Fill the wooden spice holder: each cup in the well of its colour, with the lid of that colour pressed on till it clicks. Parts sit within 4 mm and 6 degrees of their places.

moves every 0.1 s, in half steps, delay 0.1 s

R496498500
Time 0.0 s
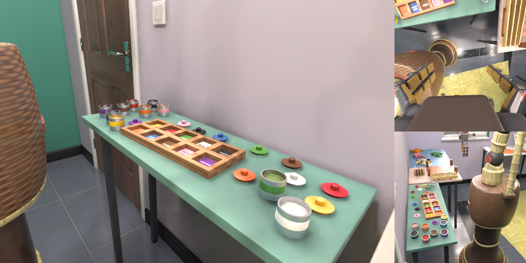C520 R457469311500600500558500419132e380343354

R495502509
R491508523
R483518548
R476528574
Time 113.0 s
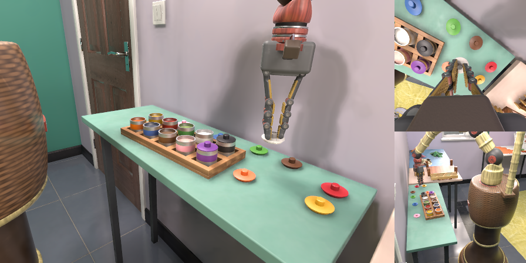C520 R544538367501600500597499477013e466399362

R414484569
R412492571
R412496571
R414500569
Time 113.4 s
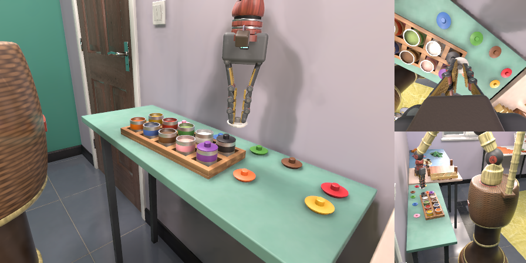C520 R526535382500600499597499477013e456388370

R418504565
R432510553
R454514533
R476512515
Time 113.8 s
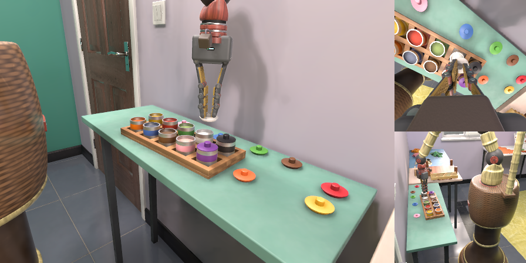C520 R510537394500600499597500477013e449384377

R491506505
hold
hold
hold
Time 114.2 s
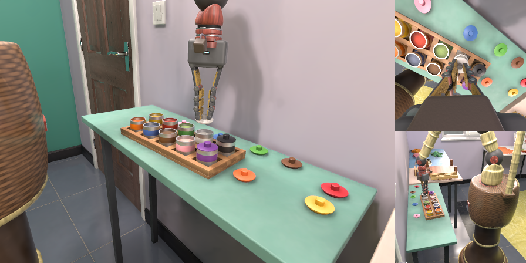C520 R509539396500600500597500477013e449384379

R498510500
R500524500
R500532500
R502528500500500498500
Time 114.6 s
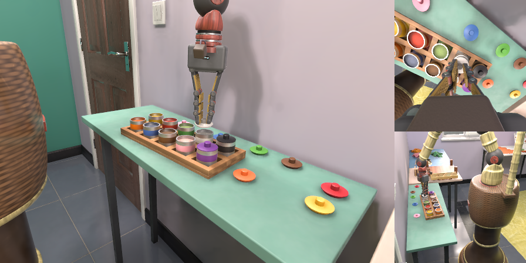C520 R509543396499600500597501477013e450386379

R496524498
R494518497
R494514499
R494514499
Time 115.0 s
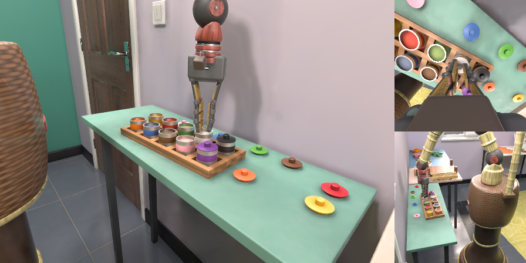C520 R509548396500600500597500477013e453390380

R492514499
hold
hold
R496504500
R498494500500500500513
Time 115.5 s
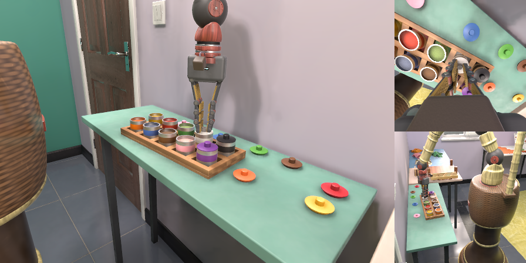C520 R509548396500600500597500477013e453391380

R498492500
R498492500500500500500
hold
R496494500
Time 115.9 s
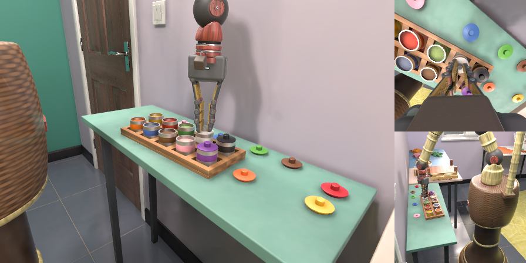C520 R509547396500600500597500477014e453390380

hold
hold
hold
R498494500
R498482500
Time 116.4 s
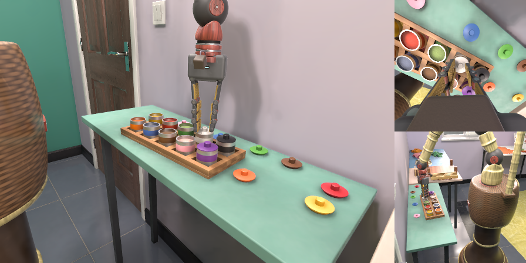C520 R509547396500600500597500477027e453390380

R496470504
R489470525
R480480550
R471492577
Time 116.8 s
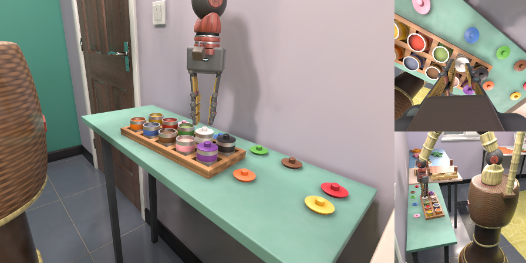C520 R508542399500600500597500477027e450387380

R465496595
R462496604
R462496604
R462500602
